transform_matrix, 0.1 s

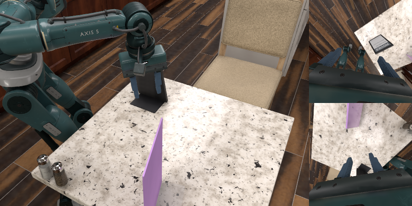R 347 -527 300, 10 5 -99, -99 5 -10, 50. L 449 -34 418, 0 0 -100, 0 -100 0, 110. Camera 200 -1150 769, 20 75 -62, 96 -26 -1
right matrix: -0.043 -0.994 0.105 0.347 -0.998 0.048 0.046 -0.527 -0.050 -0.102 -0.993 0.300; gripper: 0.050
left matrix: 1.000 0.001 0.000 0.449 0.001 -1.000 -0.001 -0.034 0.000 0.001 -1.000 0.418; gripper: 0.110

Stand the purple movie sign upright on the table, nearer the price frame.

right matrix: -0.193 -0.978 0.078 0.338 -0.980 0.195 0.025 -0.578 -0.040 -0.072 -0.997 0.309
left matrix: 1.000 0.001 0.000 0.449 0.001 -1.000 0.000 -0.034 0.000 0.000 -1.000 0.418
